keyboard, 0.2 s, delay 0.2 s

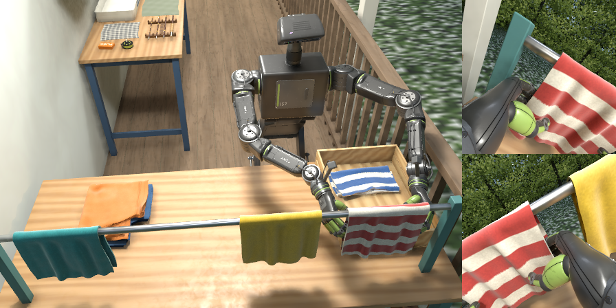R 367 1076 855, 80 38 -46, -46 -11 -88, 35, tips 15 22 125, 21 72 126, 4 72 126, -12 73 121, -28 74 109. L 541 1079 868, -74 35 -58, -58 9 81, 35, tips 15 -22 124, 21 -72 125, 4 -72 125, -12 -72 121, -28 -74 109. Base. Camera 2119, -2 66 75, 100 3 0

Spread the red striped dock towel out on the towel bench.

R> f8 w4 i1 L> a1 f6 w4
